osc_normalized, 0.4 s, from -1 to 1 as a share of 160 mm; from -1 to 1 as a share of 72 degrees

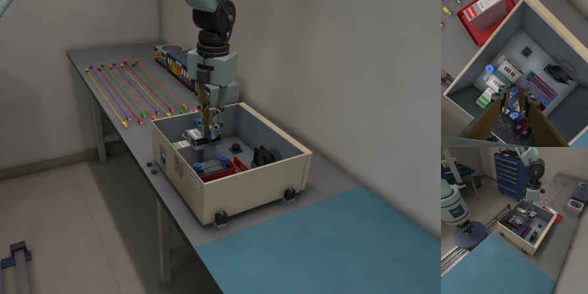R 772 327 961, 0 0 -100, 55 -83 0, 21. Base. Camera 282 -554 1512, 44 73 -52, 87 -49 5

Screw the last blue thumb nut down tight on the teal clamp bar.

[0.005, 0.000, 0.000, 0.002, 0.000, 0.121, 0.65, 0.000, 0.000, 0.000]
